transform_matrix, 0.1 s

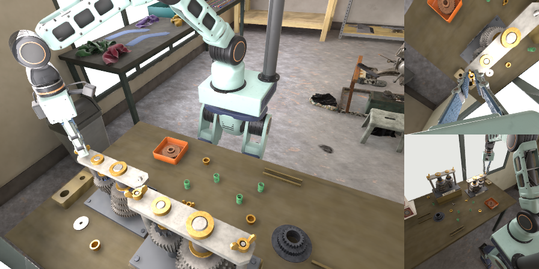R 603 -184 204, 1 0 -100, 49 87 0, 17. Base. Camera 855 392 649, -64 -42 -64, -50 87 -7
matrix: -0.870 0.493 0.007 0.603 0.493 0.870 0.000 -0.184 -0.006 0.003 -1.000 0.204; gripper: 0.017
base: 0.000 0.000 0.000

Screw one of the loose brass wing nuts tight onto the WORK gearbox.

matrix: -0.587 0.810 -0.001 0.603 0.810 0.587 0.007 -0.184 0.006 0.003 -1.000 0.202; gripper: 0.000
